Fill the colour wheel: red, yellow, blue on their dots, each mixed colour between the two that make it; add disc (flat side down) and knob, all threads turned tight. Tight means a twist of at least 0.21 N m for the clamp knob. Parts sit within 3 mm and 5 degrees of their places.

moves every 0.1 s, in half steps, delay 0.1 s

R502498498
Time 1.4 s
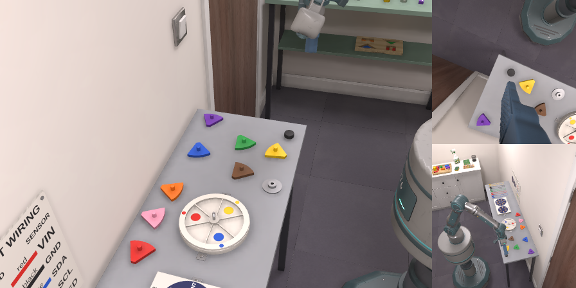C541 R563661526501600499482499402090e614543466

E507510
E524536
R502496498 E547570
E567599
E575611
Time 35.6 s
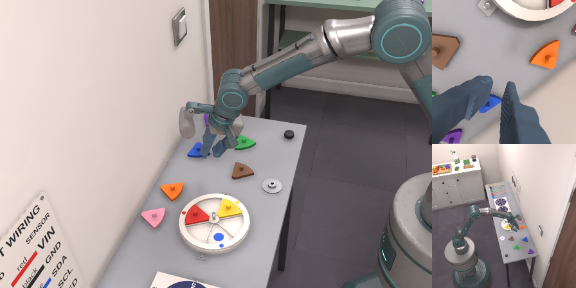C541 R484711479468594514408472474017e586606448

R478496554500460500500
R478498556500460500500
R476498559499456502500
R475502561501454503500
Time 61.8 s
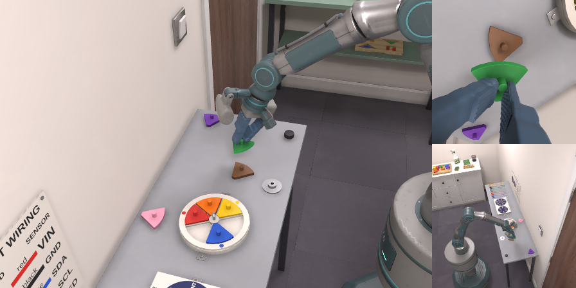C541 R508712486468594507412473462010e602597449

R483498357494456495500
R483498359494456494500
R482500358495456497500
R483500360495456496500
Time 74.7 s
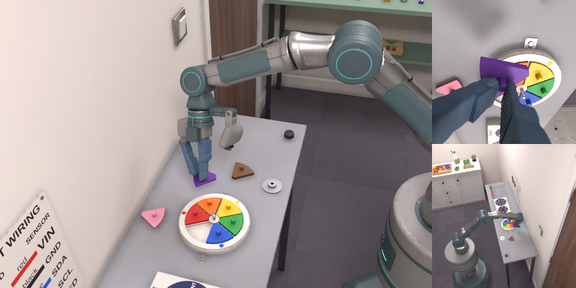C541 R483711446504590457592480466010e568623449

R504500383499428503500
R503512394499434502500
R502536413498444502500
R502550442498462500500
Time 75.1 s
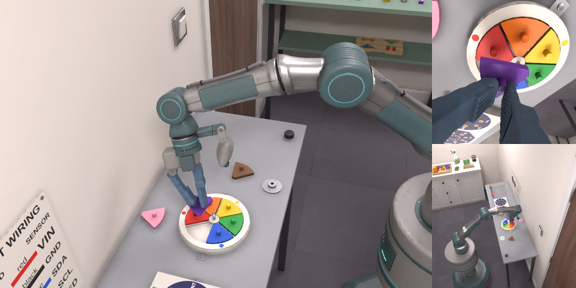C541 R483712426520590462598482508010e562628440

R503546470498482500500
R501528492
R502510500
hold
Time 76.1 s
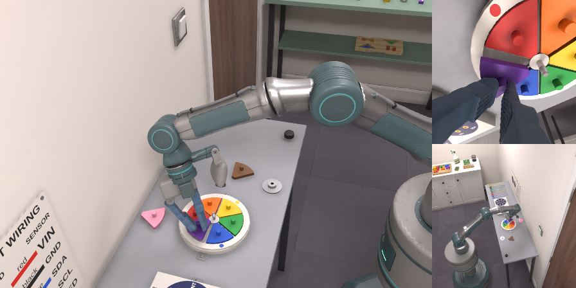C541 R484722419526590465595482525010e558634436

hold
hold
R504502501497498504500
R506508501495494503500
R506512503
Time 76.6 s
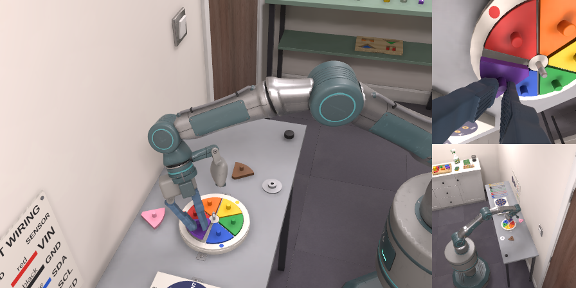C541 R484722419526590464595483526010e558634436

R502514502500498502500
R505508503
R509502506
R507498506500500498500
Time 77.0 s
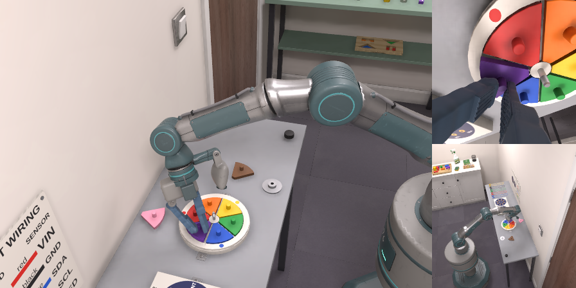C541 R484725419525590464595484528010e558634437

R505498503503500497500
R503502503506500493500
R503504503508500492500
R504506501510500490500
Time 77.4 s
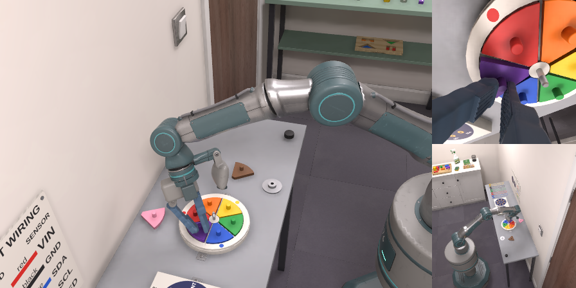C541 R484725419528590466594482528010e557636436

R504506501510500490500
R504504501
R504504501503500494500
hold
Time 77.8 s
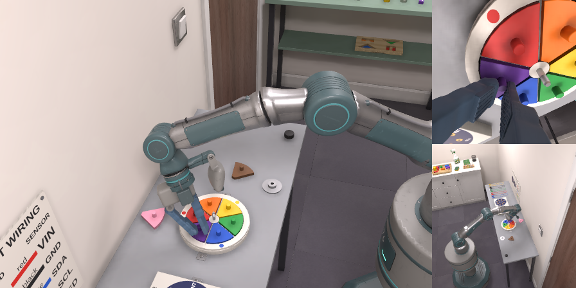C541 R484726419532590471593475527010e555640434

hold
hold
R502498500500500500500
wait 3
R504498501500500500510
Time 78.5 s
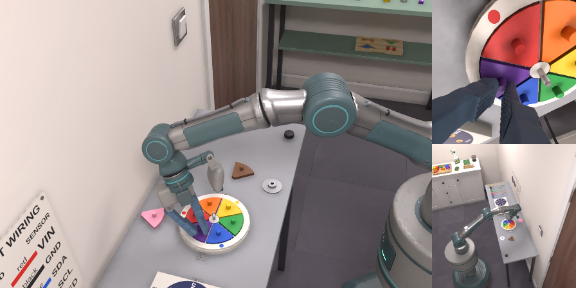C541 R484726419533590471593475527010e554640434

R504498501500500500507
hold
hold
hold
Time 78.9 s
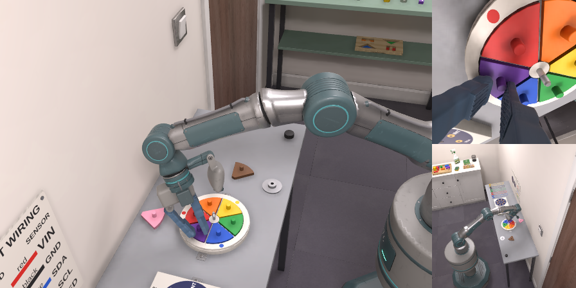C541 R484726419533590471593475527017e554640434

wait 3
R504484501500500498500
R506468503500502498500
R513442508500512500500
R524424514500524502503
R534432527500544502500
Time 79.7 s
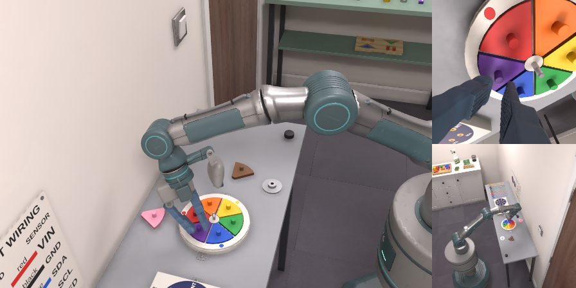C541 R485719420532590470594474522017e559633435

R545458537502562502500
R549484543502572502500
R549490543502574504500
R548496546503574503500
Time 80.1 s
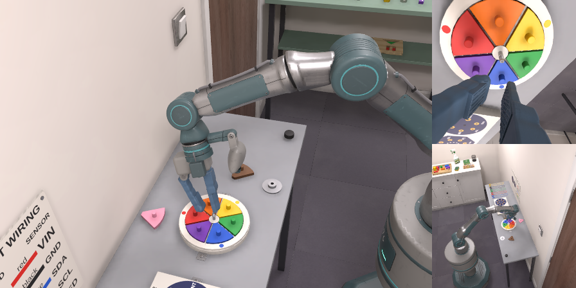C541 R494712427515591461595476480020e574615441

R547496546503574501503
R547498545503574501500
R547498545503574500500
R549498547504572502500
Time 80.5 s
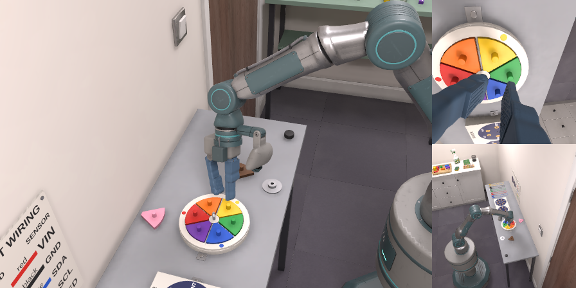C541 R503712436493592461573478435023e590602444

R550496547506572499503
R550498548506574499500
R550498548504574497500
R550498548503572499500
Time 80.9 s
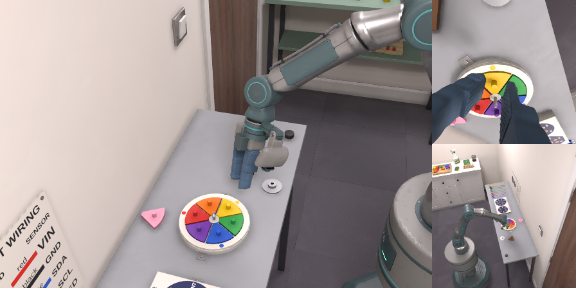C541 R512712446475593472531480407026e605595443

R550498548504572499500
R549500547504570496500
R547504543504566496503
R542522539502558498500
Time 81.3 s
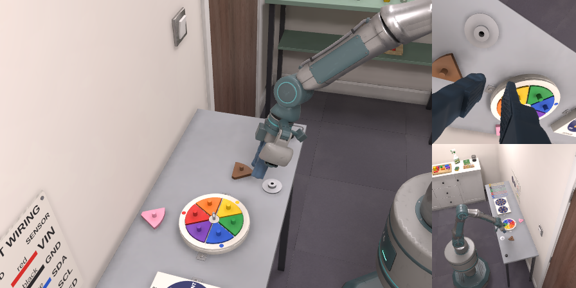C541 R521712454467593486488482402026e614591441

R535540533501550498500
R524546520501532497500
R511538508502514499500
R505520501
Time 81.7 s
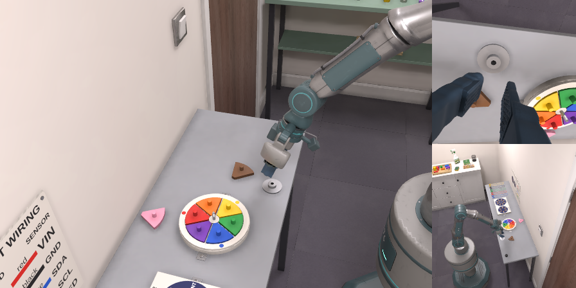C541 R528718461466594499455483412029e615591441

R503506501502500499500
hold
hold
hold
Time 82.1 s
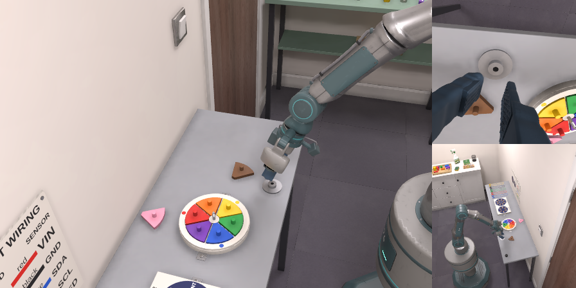C541 R528721461467594500454484413029e613591441

hold
hold
R501498497
hold
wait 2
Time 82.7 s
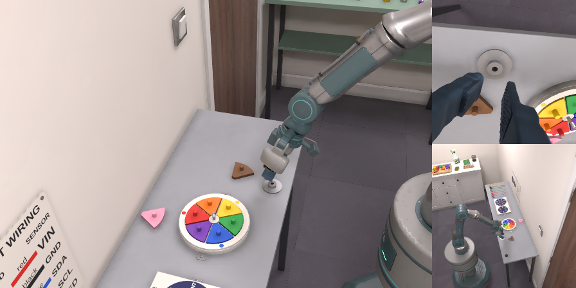C541 R528721461467594500454484413029e613591441

R503504501
R501510502
R499522503
R499530503
R502534503
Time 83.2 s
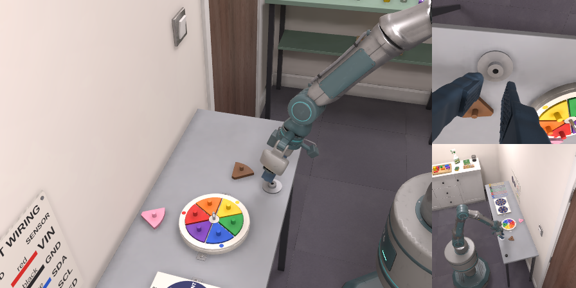C541 R528724461467594500454484413029e611592442

R503530501
R501520502
R502514499
R502508499
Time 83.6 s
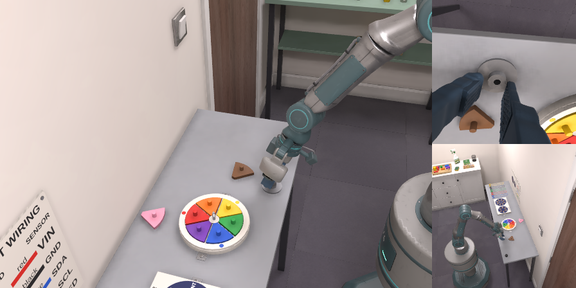C541 R528730462467594500454484413029e606594444

R502502499
hold
hold
R501500497498500501471
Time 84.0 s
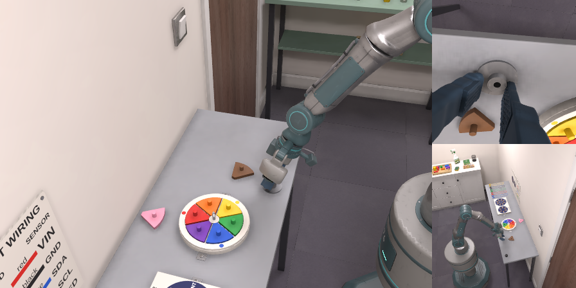C541 R528731462467594500454484413029e605595444

hold
R502500499
hold
hold
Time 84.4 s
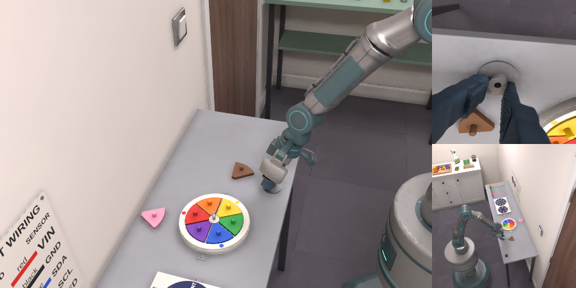C541 R528731462466594500454483413022e605595444

hold
R502494499
R502482499
R502460499
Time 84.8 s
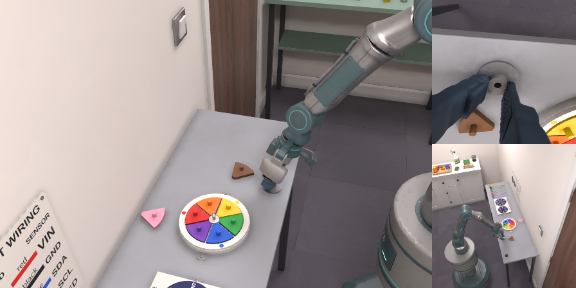C541 R528730462466594499454483413022e606594444

R502434499
R492420491
R477416477500496500500
R453436456502490499500
